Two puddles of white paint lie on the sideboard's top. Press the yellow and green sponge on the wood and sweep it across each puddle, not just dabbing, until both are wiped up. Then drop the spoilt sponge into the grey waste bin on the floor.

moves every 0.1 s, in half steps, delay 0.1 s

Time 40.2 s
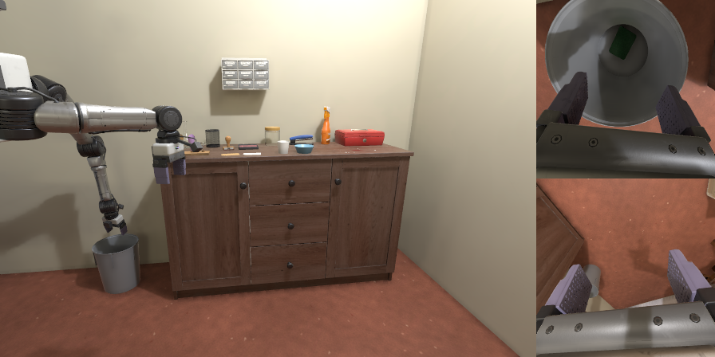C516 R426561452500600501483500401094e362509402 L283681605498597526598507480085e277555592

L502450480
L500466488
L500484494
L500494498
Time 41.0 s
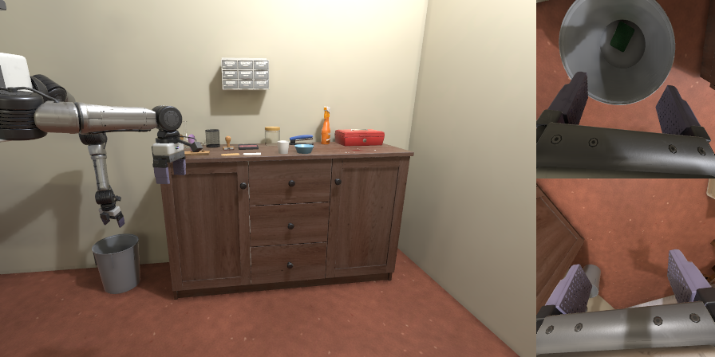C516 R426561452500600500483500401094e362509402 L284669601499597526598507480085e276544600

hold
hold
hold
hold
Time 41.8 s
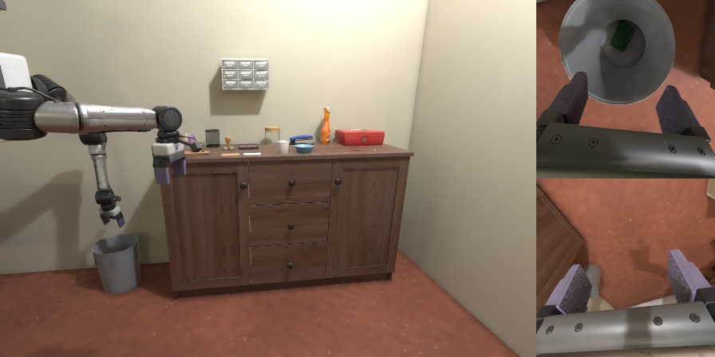C516 R426561452500600500483500401094e362509402 L284669601499597526598507480085e276544600

hold
hold
hold
hold
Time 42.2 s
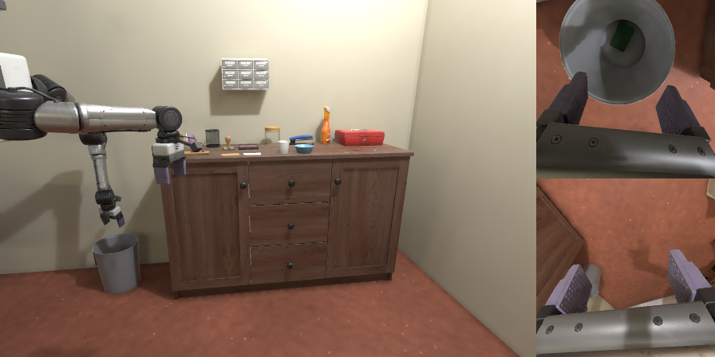C516 R426561452500600500483500401094e362509402 L284669601499597526598507480085e276544600

done
